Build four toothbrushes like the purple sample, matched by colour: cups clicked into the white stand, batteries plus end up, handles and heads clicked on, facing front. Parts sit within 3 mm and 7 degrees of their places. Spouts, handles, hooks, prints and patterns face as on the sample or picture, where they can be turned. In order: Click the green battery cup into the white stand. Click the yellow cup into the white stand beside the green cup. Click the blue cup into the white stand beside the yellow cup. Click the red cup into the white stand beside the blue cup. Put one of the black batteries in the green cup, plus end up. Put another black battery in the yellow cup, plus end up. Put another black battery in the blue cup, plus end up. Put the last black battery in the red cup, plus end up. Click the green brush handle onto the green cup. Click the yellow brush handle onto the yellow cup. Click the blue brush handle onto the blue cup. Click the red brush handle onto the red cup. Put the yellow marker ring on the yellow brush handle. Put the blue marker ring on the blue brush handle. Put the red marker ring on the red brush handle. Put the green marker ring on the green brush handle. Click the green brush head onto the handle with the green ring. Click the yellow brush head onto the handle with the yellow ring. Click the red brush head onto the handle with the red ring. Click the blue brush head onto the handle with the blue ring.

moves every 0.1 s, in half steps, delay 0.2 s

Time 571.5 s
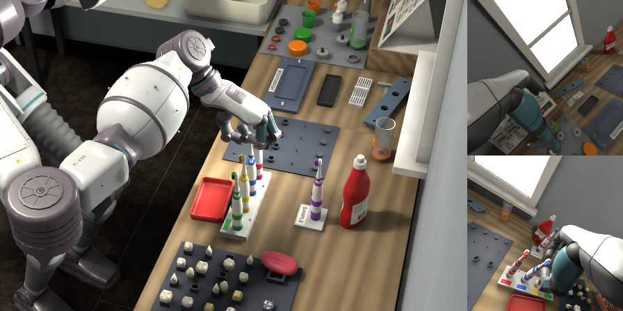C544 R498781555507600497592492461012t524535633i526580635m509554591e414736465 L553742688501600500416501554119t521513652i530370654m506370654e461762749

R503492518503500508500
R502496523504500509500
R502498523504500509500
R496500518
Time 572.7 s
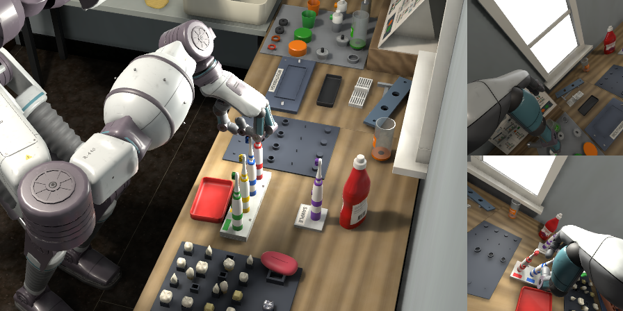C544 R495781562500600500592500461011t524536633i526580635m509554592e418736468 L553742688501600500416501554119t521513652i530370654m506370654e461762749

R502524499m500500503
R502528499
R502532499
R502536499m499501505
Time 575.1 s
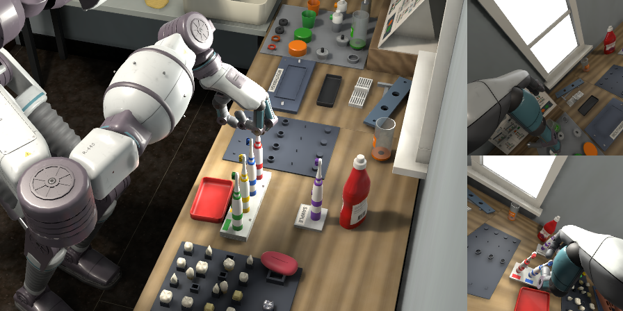C544 R495775562500600501592500461015t524533633i526583635m508555593e419733468 L553742688501600500416501554119t521513652i530370654m506370654e461762749

R476442478e480460483
R462432466499500498500
R452430456
R448436451497500500500
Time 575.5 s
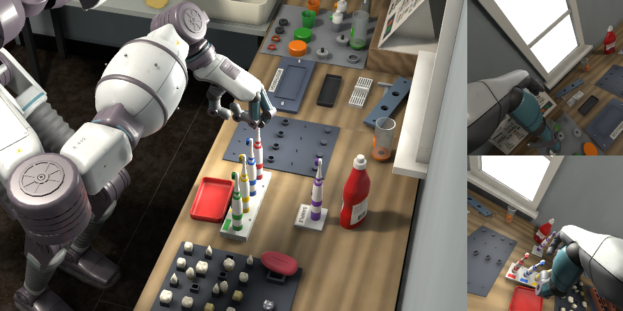C544 R491765557501600500592499461026t524526633i525591635m508555593e415727464 L553742688501600500416501554119t521513652i530370654m506370654e461762749

R451442452497500500500
R457456460e447468470
R466470468500500500500
R481476482
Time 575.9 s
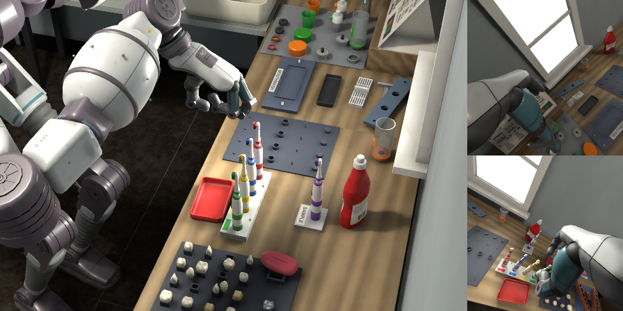C544 R479752547503600499592497461027t524526633i525591635m508555593e403721457 L553742687501600500416501554119t521513652i530370654m506370654e461762749

R492482493
R500488500
hold
hold
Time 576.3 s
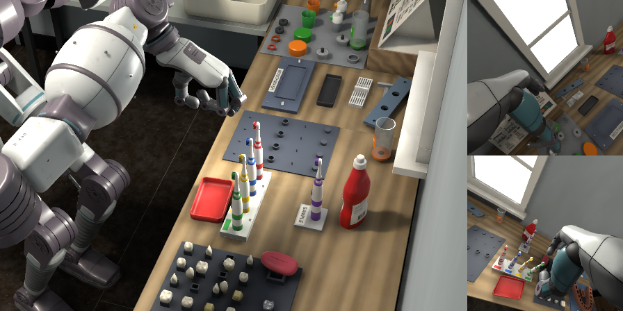C544 R478749546503600499592497461027t524526633i525591635m508555593e400718455 L553742688501600500416501554119t521513652i530370654m506370654e461762749

hold
hold
hold
hold
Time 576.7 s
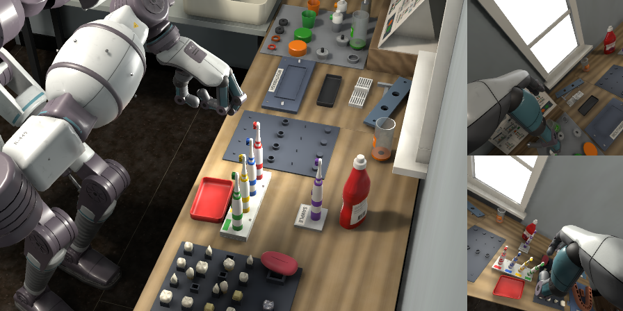C544 R478749545503600499592497461027t524526633i525591635m508555593e400718455 L553742688501600500416501554119t521513652i530370654m506370654e461762749

hold
hold
hold
hold
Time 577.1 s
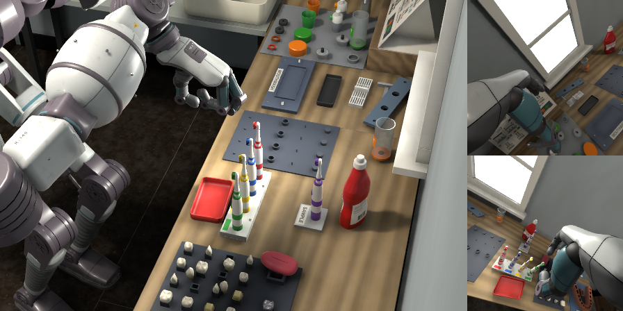C544 R478749546503600499592497461027t524526633i525591635m508555593e400718455 L553742688501600500416501554119t521513652i530370654m506370654e461762749

done
